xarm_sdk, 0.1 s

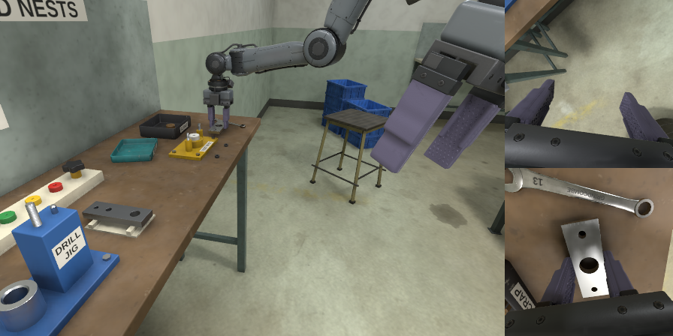R 285 -647 25, 3 4 -100, -73 69 0, 42. L 425 129 250, 21 -22 -95, -98 -2 -21, 94. Camera 703 264 364, -47 -76 -46, -86 52 2
right.set_servo_cartesian([284.8, -646.7, 24.8, 179.9, 2.7, -133.3])
right.set_gripper_position(378)
left.set_servo_cartesian([425.3, 129.0, 249.6, -167.3, -12.6, -91.7])
left.set_gripper_position(850)

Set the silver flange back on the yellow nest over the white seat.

right.set_servo_cartesian([285.9, -647.0, 62.7, 179.9, 2.7, -133.3])
right.set_gripper_position(288)
left.set_servo_cartesian([425.7, 128.5, 249.8, -167.3, -12.7, -91.7])
